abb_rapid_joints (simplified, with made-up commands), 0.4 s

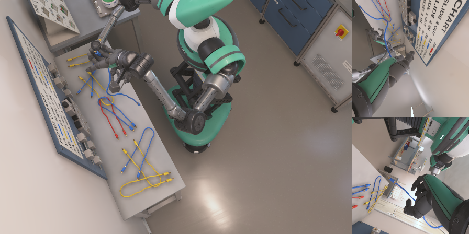R joints 64 53 -67 96 -33 67 15, 455 -42 1004, 36 89 -29, -93 38 -1, 14, tips 17 26 107, 17 68 108, 6 43 74, -10 40 66, -22 39 60. L joints 97 32 -31 92 -88 79 2, 513 44 1463, 47 -83 30, -15 27 95, 0, tips 64 -96 80, 23 -81 105, 5 -84 111, -13 -78 106, -32 -69 92. Torso joints 267. Base. Camera 498 672 2209, -15 -33 -93, -88 48 -2
T_ROB_R: MoveAbsJ [63.6,53.0,-66.7,96.3,-33.2,66.7,14.5], v10, fine, tool0;
T_ROB_R: g_MoveTo 14.2;
T_ROB_R: Set_thumb [17.1,26.3,106.6];
T_ROB_R: Set_index [17.3,67.6,107.5];
T_ROB_R: Set_middle [6.2,43.4,74.2];
T_ROB_R: Set_ring [-9.9,40.3,65.9];
T_ROB_R: Set_little [-21.6,39.2,59.5];
T_ROB_L: MoveAbsJ [97.5,31.6,-31.4,91.8,-87.9,78.7,2.3], v10, fine, tool0;
T_ROB_L: g_MoveTo 0.0;
T_ROB_L: Set_thumb [64.4,-95.6,79.5];
T_ROB_L: Set_index [23.0,-80.7,104.9];
T_ROB_L: Set_middle [4.9,-84.4,111.4];
T_ROB_L: Set_ring [-13.2,-78.4,105.7];
T_ROB_L: Set_little [-31.5,-68.8,91.6];
Set_torso [267.5];
Set_base [0.0,0.0,0.0];

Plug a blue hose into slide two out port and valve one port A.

T_ROB_R: g_MoveTo 14.3;
T_ROB_R: Set_thumb [17.1,26.1,106.7];
T_ROB_R: Set_index [16.7,67.5,107.7];
T_ROB_R: Set_middle [6.2,43.4,74.3];
T_ROB_R: Set_little [-21.2,39.1,58.9];
T_ROB_L: Set_thumb [65.2,-96.3,78.9];
T_ROB_L: Set_index [22.6,-80.7,104.6];
T_ROB_L: Set_middle [4.8,-84.0,111.4];
T_ROB_L: Set_ring [-13.0,-78.3,105.8];
T_ROB_L: Set_little [-31.8,-69.3,92.4];
Set_base [-0.1,0.0,0.0];
